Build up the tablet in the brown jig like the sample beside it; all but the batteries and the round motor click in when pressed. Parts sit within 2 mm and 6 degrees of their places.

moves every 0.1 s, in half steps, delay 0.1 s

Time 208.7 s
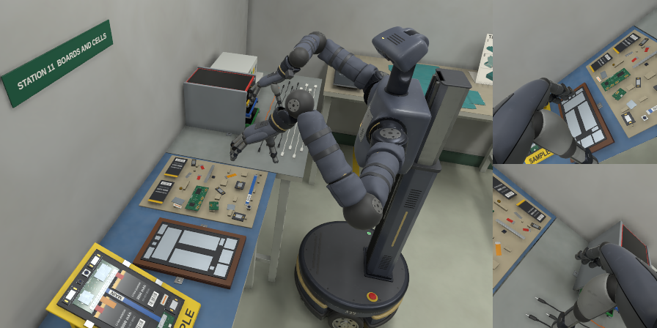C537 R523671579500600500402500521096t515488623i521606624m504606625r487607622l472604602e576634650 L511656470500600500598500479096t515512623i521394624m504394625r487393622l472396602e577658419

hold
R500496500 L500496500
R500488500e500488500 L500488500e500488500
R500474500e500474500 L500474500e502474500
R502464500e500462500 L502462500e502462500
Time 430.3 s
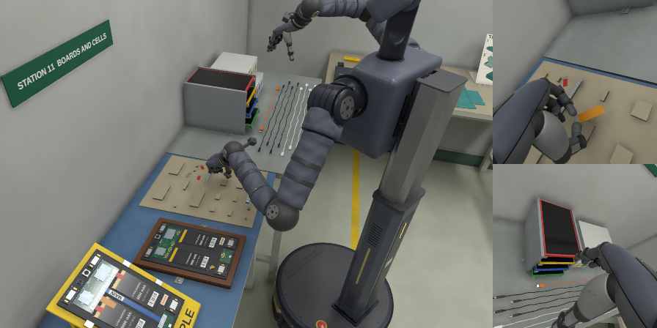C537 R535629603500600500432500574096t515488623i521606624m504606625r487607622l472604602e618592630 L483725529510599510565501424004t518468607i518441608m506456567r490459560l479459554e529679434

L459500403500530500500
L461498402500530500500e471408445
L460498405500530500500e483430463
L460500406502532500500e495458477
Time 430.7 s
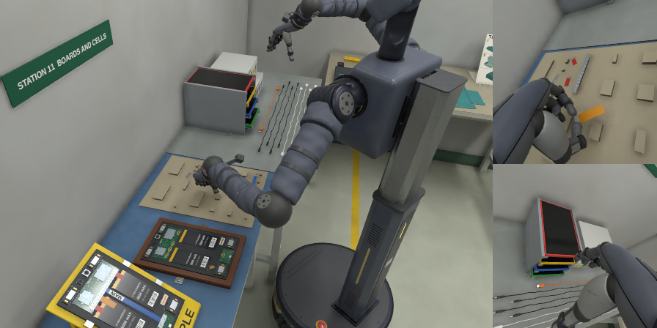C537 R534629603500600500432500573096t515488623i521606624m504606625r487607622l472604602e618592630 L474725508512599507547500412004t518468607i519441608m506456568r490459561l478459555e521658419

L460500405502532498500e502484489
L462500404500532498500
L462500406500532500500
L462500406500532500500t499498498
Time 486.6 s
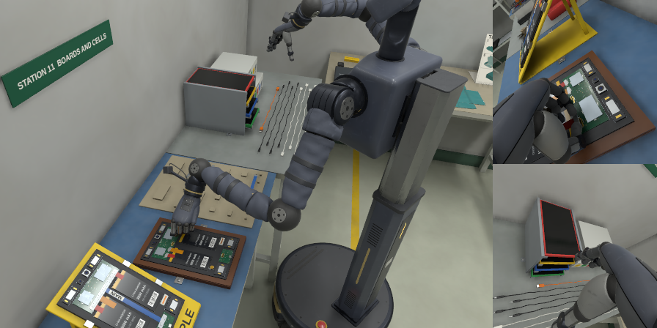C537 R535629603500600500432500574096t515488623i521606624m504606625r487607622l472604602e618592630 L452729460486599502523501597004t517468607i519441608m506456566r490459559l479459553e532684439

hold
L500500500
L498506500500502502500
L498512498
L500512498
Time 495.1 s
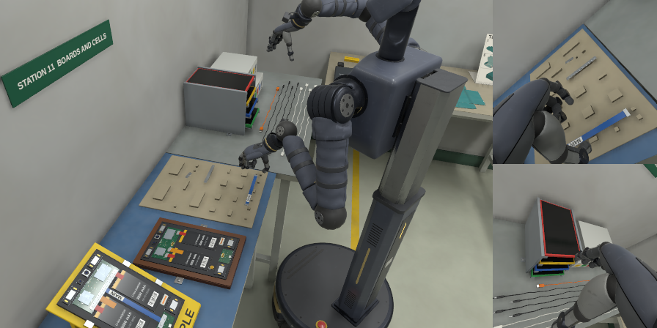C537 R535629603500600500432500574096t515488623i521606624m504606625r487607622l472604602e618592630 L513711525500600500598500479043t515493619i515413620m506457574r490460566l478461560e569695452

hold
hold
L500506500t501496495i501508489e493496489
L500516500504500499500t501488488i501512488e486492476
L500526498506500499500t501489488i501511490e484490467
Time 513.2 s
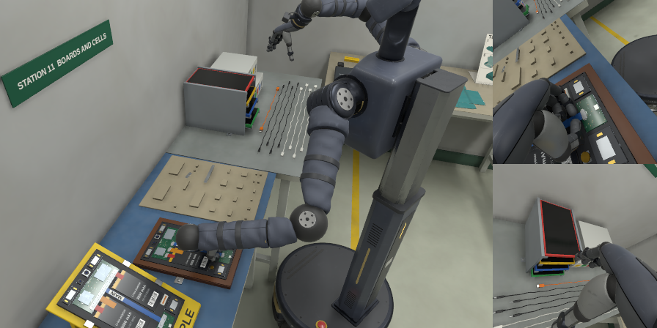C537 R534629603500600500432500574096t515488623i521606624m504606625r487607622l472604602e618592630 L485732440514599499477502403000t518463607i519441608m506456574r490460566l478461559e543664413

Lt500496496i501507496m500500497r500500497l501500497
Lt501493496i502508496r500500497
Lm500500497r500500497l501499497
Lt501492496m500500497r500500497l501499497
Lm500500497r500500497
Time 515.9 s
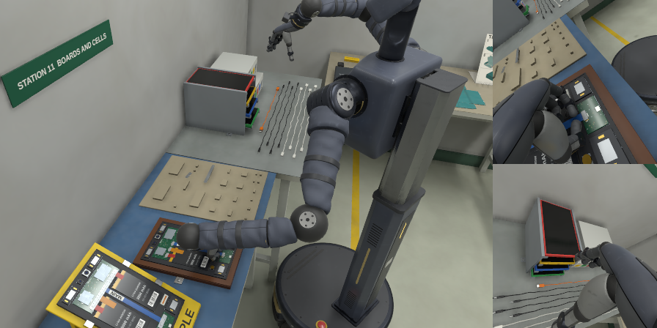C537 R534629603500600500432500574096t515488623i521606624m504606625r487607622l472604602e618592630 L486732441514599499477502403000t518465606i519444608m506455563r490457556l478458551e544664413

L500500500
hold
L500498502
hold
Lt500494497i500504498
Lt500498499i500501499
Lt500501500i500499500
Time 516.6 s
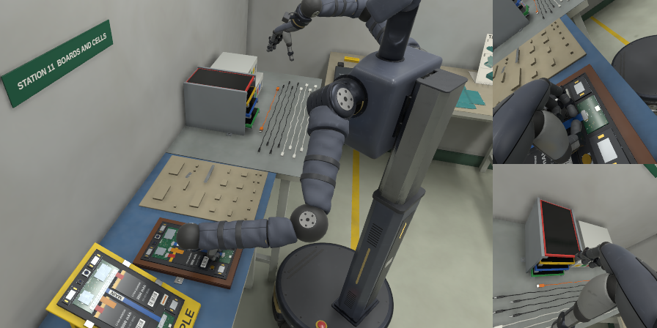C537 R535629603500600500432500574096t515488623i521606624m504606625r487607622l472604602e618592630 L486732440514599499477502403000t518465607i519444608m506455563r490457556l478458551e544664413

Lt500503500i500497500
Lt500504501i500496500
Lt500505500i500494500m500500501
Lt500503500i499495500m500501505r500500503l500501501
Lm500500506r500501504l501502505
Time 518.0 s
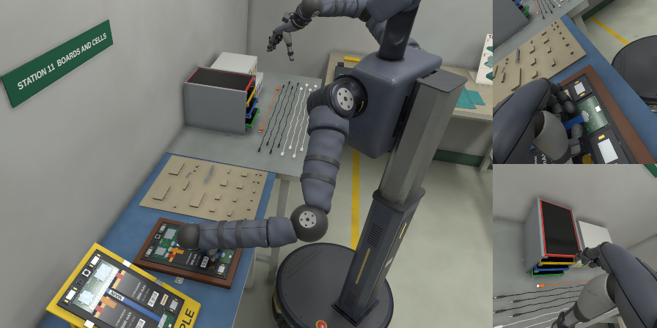C537 R535629603500600500432500574096t515488623i521606624m504606625r487607622l472604602e618592630 L486732441514599499477502403009t517470607i518435608m506457574r490459565l479462558e544664413

L496470499t497518508i498480510r500500501
L478454495497500503500t498517512i498483513r500500501l500499501
L458448487495500505500
L438466481494500510500t499504505
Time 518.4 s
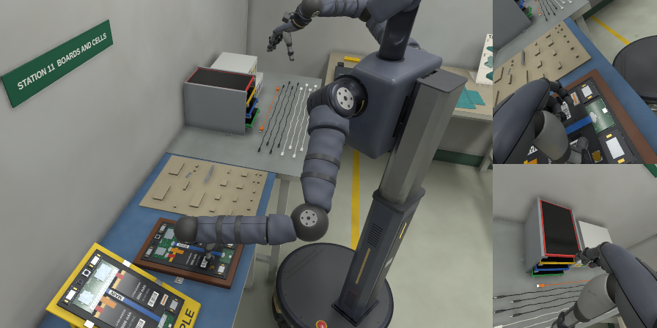C537 R535629603500600500432500574096t515488623i521606624m504606625r487607622l472604602e618592630 L484726440513599498477501403036t515488614i515416617m506457574r490459566l479461559e543662412

L425488476492500510500t500502502
L419498475490500510500
L417498476491502512500
L419498475491502514500
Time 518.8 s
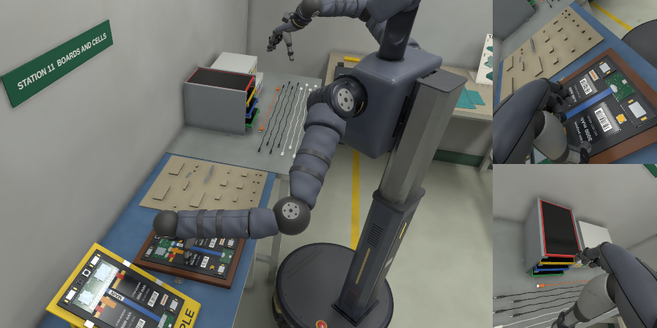C537 R534629603500600500432500574096t515488623i521606624m504606625r487607622l472604602e618592630 L466721435506600492477493403043t515493620i515413621m506457574r490460566l478461560e532659413

L423502476491500512500
L438510481492500510500
L456516485495500507500
L478512493497500505500
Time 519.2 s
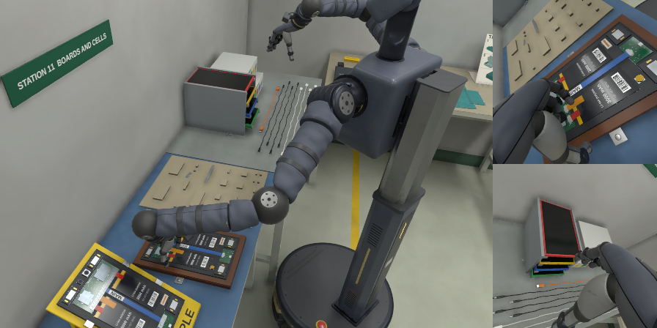C537 R534629603500600500432500574096t515488623i521606624m504606625r487607622l472604602e618592630 L451723430498599486477486404043t515493620i515413621m506457574r490460566l478461560e519655418

hold
hold
hold
L502508500
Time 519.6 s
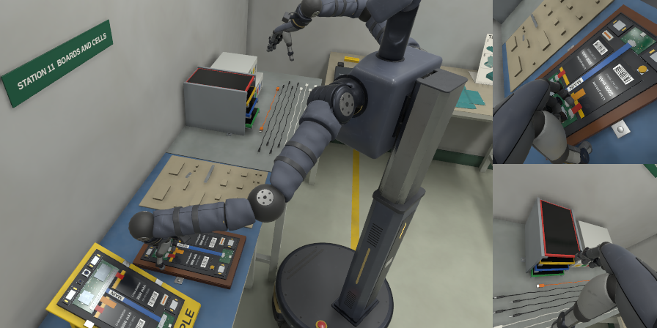C537 R535629603500600500432500574096t515488623i521606624m504606625r487607622l472604602e618592630 L449724429496599485477485404043t515493620i515413621m506457574r490460566l478461560e517655420

L502516502
L502518502
L502512500
L502506498
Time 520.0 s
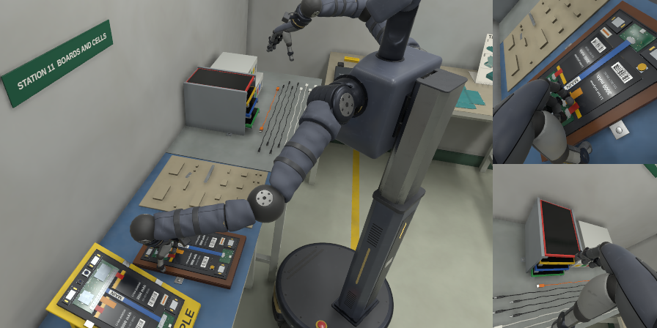C537 R534629603500600500432500574096t515488623i521606624m504606625r487607622l472604602e618592630 L449727429496599485477485404043t515493620i515413621m506457574r490460566l478461560e517656421

L501502496i500500499
L499502494
L498502492
hold
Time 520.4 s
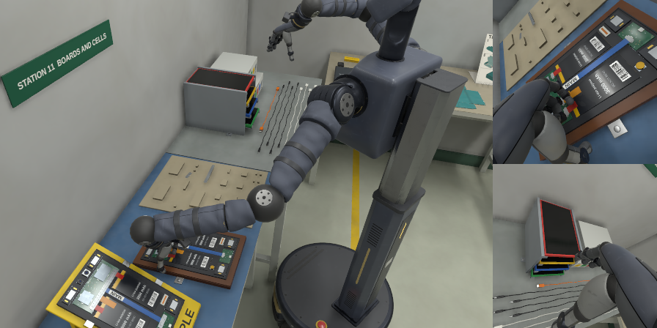C537 R535629603500600500432500574096t515488623i521606624m504606625r487607622l472604602e618592630 L449727429496599485477485404043t515493620i515413620m506457574r490460566l478461560e516657421

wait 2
Li500501501
hold
L500502498i500502501
hold
L500504500500500498500
hold
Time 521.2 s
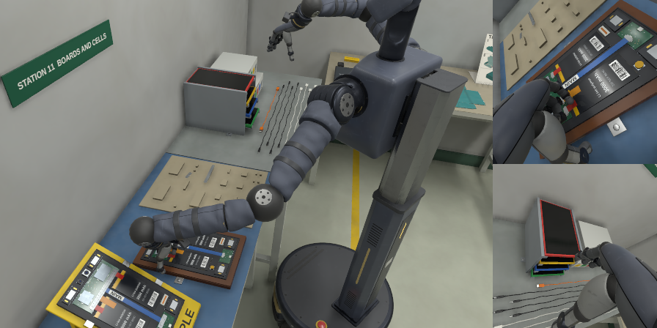C537 R535629603500600500432500574096t515488623i521606624m504606625r487607622l472604602e618592630 L449727428496599486477485404044t515493620i515412620m506457574r490460566l478461560e516656421

Li500502500
hold
L499504496
hold
L499502494
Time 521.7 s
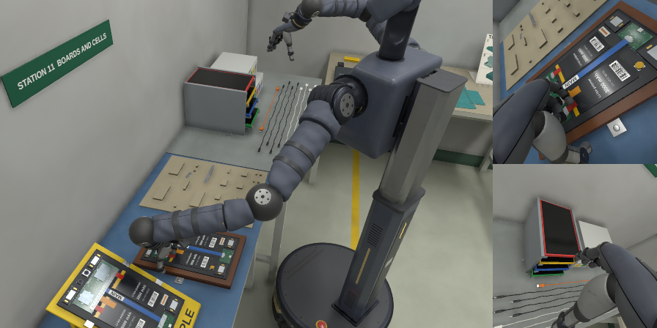C537 R535629603500600500432500574096t515488623i521606624m504606625r487607622l472604602e618592630 L449727428497599486477486404043t515493620i515413620m506457574r490460566l478461560e515656422

hold
hold
Li501504500
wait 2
L499504494i501505500
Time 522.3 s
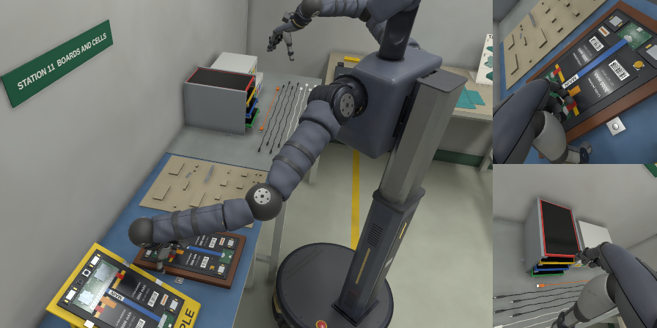C537 R535629603500600500432500574096t515488623i521606624m504606625r487607622l472604602e618592630 L449727428497599486477486404044t515493620i515412620m506457574r490460566l478461560e515656422

L498504490
L497506488
L497506488i501507500
Li501509500
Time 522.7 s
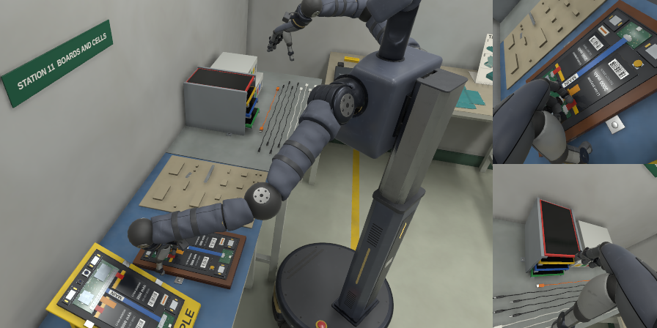C537 R535629603500600500432500574096t515488623i521606624m504606625r487607622l472604602e618592630 L449727427497599486477486404045t515493620i515409620m506457574r490460566l478461560e514656422

L498506492i501511500
hold
Li500513500
L499506494t500498497i500509501
L500502502t501489488i500506501
L502498508t501488487i500505500
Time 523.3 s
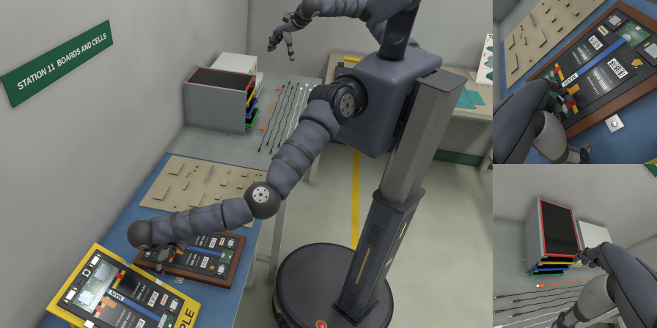C537 R535629603500600500432500574096t515488623i521606624m504606625r487607622l472604602e618592630 L449727427497599487477486404045t515492619i515408620m506457574r490460566l478461560e514656422

L502490508t501490491
L502480508t501493497
L500484508502498500500t501489499
L498496511507496494500
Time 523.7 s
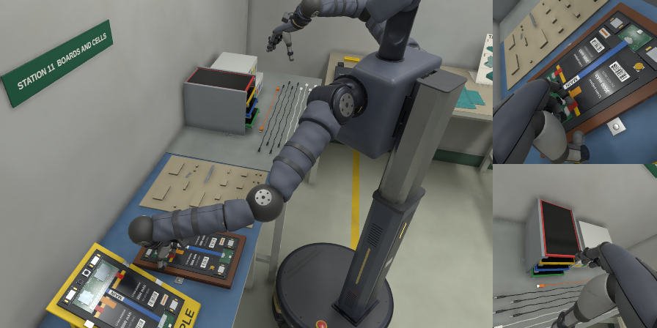C537 R534629603500600500432500573096t515488623i521606624m504606625r487607622l472604602e618592630 L449725428497599485477485404029t516479607i515413620m506457574r490460566l478461560e516656420

L497504515510496491500
L496506517512496489500
L496508517512494489500
L496506517512494489500t500501500
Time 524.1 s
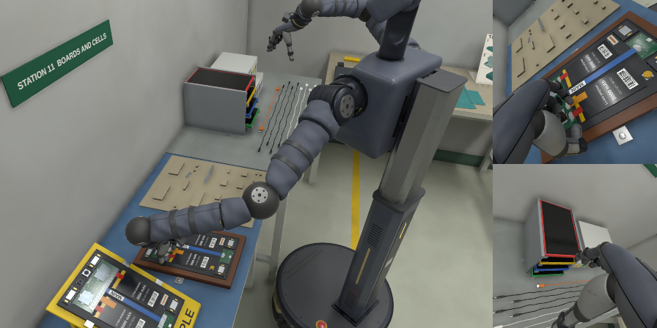C537 R534629603500600500432500573096t515488623i521606624m504606625r487607622l472604602e618592630 L449725431503600492479493402020t517470606i515413620m506457574r490460566l478461560e513656424

L496506517514494489500t499509500i500504500r500500499
L496504517514494489500i500504495r500501500
L497504515510494490500t501498500i502511488
L498504511506496492500t501493500i501509489
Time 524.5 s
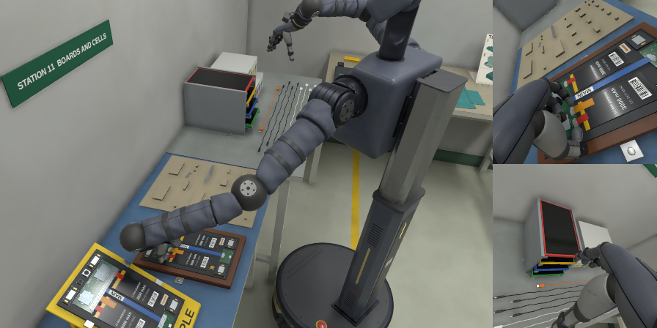C537 R535629603500600500432500574096t515488623i521606624m504606625r487607622l472604602e618592630 L448727435512599502484504401025t516476606i515417619m506457574r490460566l478461560e505656431

Li501509494
Li501508499r500499500
Li501512500
Lt499507500i500503499
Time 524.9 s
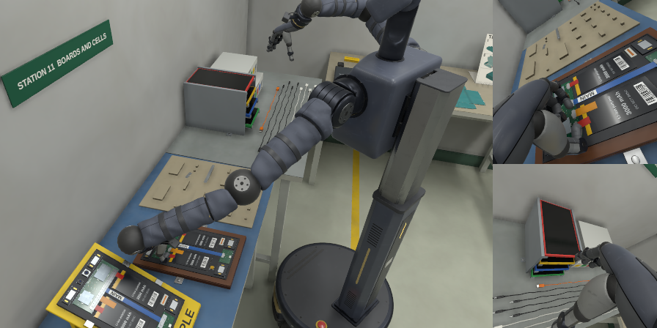C537 R534629603500600500432500574096t515488623i521606624m504606625r487607622l472604602e618592630 L448727437515599505486508401012t517470606i517429608m506457574r490460566l478461560e502656435

Lt500503499i501505498m500500499r500500498l501500499
Lt501500500i500504500m500500501r500501500l501500500
Lt501497500r500501500
L500498502t500496501i500502501r500500501
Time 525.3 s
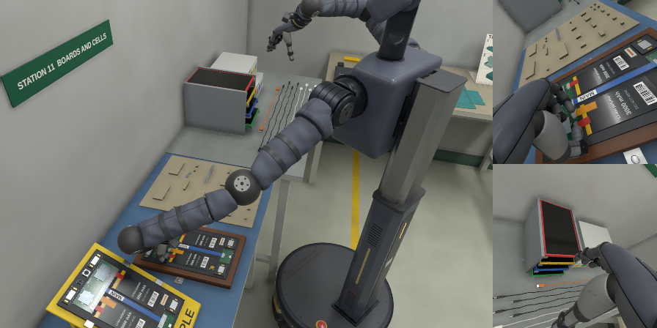C537 R534629603500600500432500574096t515488623i521606624m504606625r487607622l472604602e618592630 L448727437515599505486507401011t517472606i518436607m506457573r490460565l479461559e502656434

Lt500499499i500501499
L500500500t500496499i501504498m500500498r500499498l500500499
Lt500501500i500501500m500499500r500499500l500501500
Lt500498499i500503499m500500499r500500499l500500499
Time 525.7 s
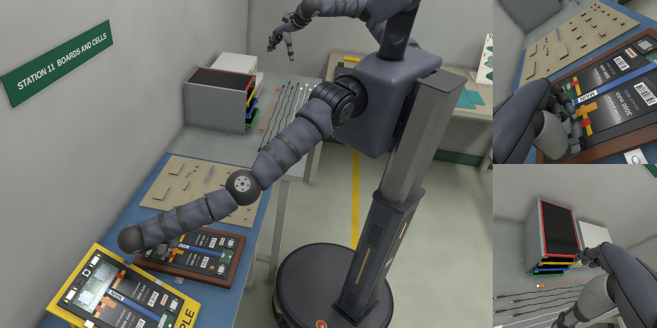C537 R535629603500600500432500574096t515488623i521606624m504606625r487607622l472604602e618592630 L448727437515599505486507401006t518469606i518439607m506457574r490460566l479461559e502656434

Lt500501500i500499500m500500501r500500501l500500501
Lt500499501i500499501
Li500498501
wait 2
L500514500
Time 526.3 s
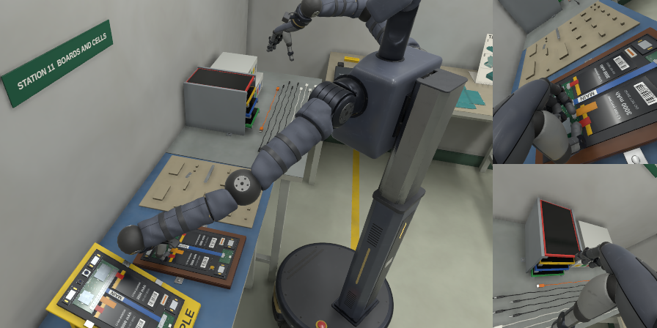C537 R535629603500600500432500574096t515488623i521606624m504606625r487607622l472604602e618592630 L448727437515599505486507401005t518468607i518439608m506457574r490460566l479461560e502656434

L502528498
L502528500
L502516502500500500500
L502506500
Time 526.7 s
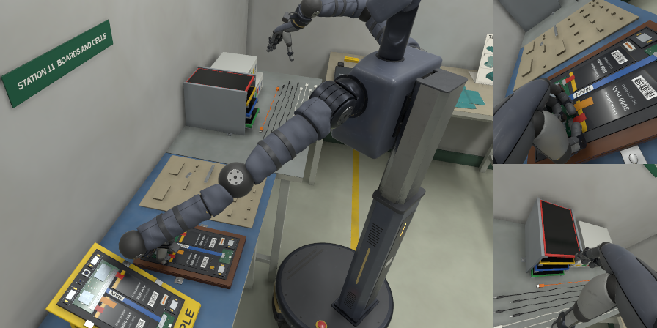C537 R534629603500600500432500574096t515488623i521606624m504606625r487607622l472604602e618592630 L448732437515599506486508401005t518468607i518439608m506457574r490460566l479461560e498654440

hold
hold
L500502500
hold
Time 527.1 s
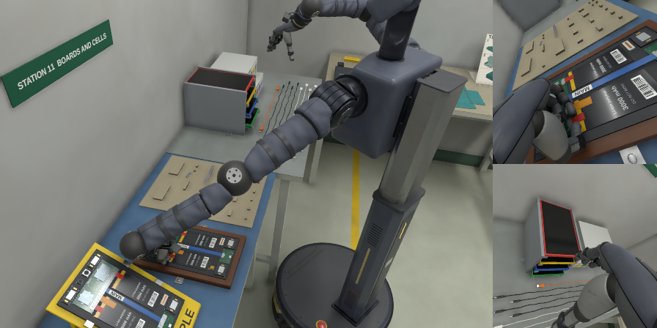C537 R535629603500600500432500574096t515488623i521606624m504606625r487607622l472604602e618592630 L448732437515599505486508401004t517467606i518439608m506457574r490460566l479461560e497654441

hold
L498504500498500500500e507504494
L496506501494500501500i499500500e514510489
L498506500t500501500e512508491
